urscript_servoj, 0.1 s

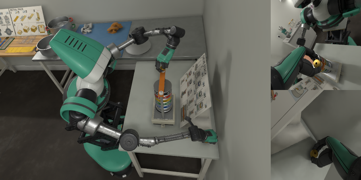R joints 79 15 -48 42 57 -56 -15, 758 -143 18, 0 0 -100, 88 47 0, 22, tips 15 27 124, 24 65 126, 6 64 126, -10 40 59, -21 40 54. L joints 117 39 -75 77 135 -109 -75, 490 143 328, 0 -1 -100, 65 76 -1, 23, tips 15 -27 125, 24 -64 125, 7 -65 125, -10 -43 56, -22 -42 51. Torso joints 144. Base. Camera 593 -655 1113, -23 60 -76, 97 17 -16
servoj([1.3833, 0.2644, -0.8341, 0.7273, 0.9901, -0.9752, -0.2552]) # right
rq_move(195) # right
set_thumb([0.015, 0.027, 0.124]) # right
set_index([0.024, 0.065, 0.126]) # right
set_middle([0.006, 0.064, 0.126]) # right
set_ring([-0.010, 0.040, 0.059]) # right
set_little([-0.021, 0.040, 0.054]) # right
servoj([2.0448, 0.6860, -1.3141, 1.3465, 2.3495, -1.8994, -1.3160]) # left
rq_move(195) # left
set_thumb([0.015, -0.027, 0.125]) # left
set_index([0.024, -0.064, 0.125]) # left
set_middle([0.007, -0.065, 0.125]) # left
set_ring([-0.010, -0.043, 0.056]) # left
set_little([-0.022, -0.042, 0.051]) # left
set_torso([0.144])
set_base([0.000, 0.000, 0.0000])

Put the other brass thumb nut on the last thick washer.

servoj([1.3882, 0.2771, -0.8325, 0.7591, 0.9860, -0.9982, -0.2367]) # right
rq_move(234) # right
set_thumb([0.016, 0.044, 0.119]) # right
set_index([0.023, 0.057, 0.123]) # right
set_middle([0.006, 0.056, 0.122]) # right
set_ring([-0.010, 0.041, 0.057]) # right
set_little([-0.021, 0.040, 0.053]) # right
servoj([2.0489, 0.6819, -1.3131, 1.3416, 2.3504, -1.9017, -1.3140]) # left
rq_move(235) # left
set_thumb([0.015, -0.045, 0.120]) # left
set_index([0.022, -0.055, 0.123]) # left
set_middle([0.007, -0.057, 0.122]) # left
set_ring([-0.010, -0.042, 0.056]) # left
